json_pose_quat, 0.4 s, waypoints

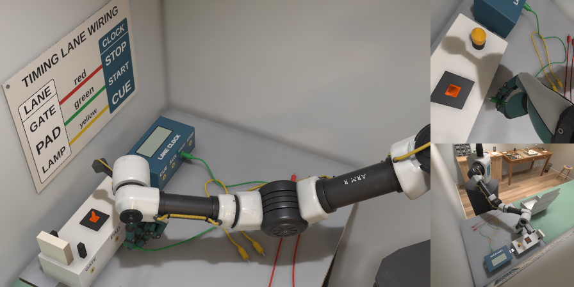R 561 -445 45, 41 27 -87, -73 -47 -50, 5, tips 14 35 124, 24 55 126, 7 56 125, -10 43 56, -22 41 51. Base. Camera 637 320 1052, -24 -69 -68, -95 33 1
{"arm": {"position": [0.561, -0.445, 0.045], "rotation": [0.226, -0.850, 0.461, -0.122], "gripper": 0.005, "thumb": [0.014, 0.035, 0.124], "index": [0.024, 0.055, 0.126], "middle": [0.007, 0.056, 0.125], "ring": [-0.010, 0.043, 0.056], "little": [-0.022, 0.041, 0.051]}, "base": [0.000, 0.000, 0.000]}

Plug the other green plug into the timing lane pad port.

{"arm": {"position": [0.567, -0.453, 0.045], "rotation": [0.229, -0.844, 0.470, -0.118], "gripper": 0.000, "thumb": [0.017, 0.054, 0.117], "index": [0.022, 0.045, 0.122], "middle": [0.006, 0.048, 0.121], "little": [-0.021, 0.040, 0.052]}}
